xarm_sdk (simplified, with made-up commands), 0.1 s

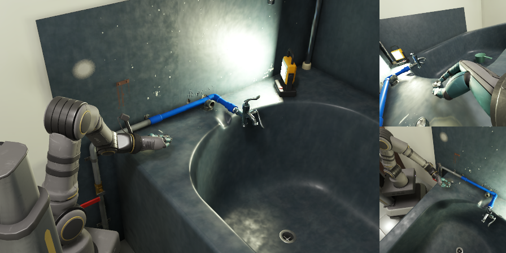R 492 -171 603, 87 -23 -45, -25 -97 2, 9, tips 13 22 104, 13 52 106, 5 37 53. Camera -579 -432 1442, 80 13 -58, 17 -99 0
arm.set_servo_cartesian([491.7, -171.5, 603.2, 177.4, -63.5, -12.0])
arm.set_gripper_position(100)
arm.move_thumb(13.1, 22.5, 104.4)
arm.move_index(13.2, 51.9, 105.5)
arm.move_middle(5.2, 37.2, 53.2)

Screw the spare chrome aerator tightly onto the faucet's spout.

arm.set_servo_cartesian([481.3, -202.3, 609.8, 161.9, -50.8, 5.2])
arm.set_gripper_position(0)
arm.move_thumb(14.8, 37.8, 100.4)
arm.move_index(15.5, 36.9, 100.3)
arm.move_middle(5.2, 37.6, 52.4)
